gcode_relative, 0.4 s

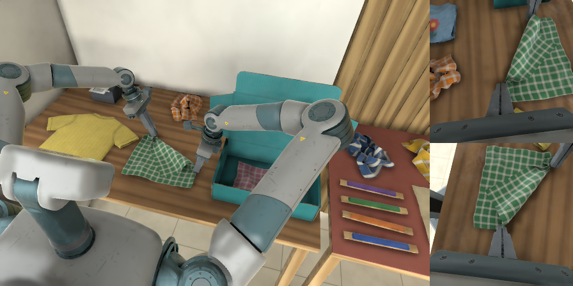R 537 -87 24, -2 26 -97, 100 0 -3, 2. L 672 140 26, -3 -37 -93, -100 1 3, 1. Base. Camera -126 -287 840, 70 15 -70, 24 -97 3

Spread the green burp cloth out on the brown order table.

T1 G91 G1 X2.0 Y0.2 Z1.3 A0.0 B0.0 C0.0 S29.9
T2 G91 G1 X1.1 Y1.1 Z0.9 A0.0 B0.5 C0.0 S29.5
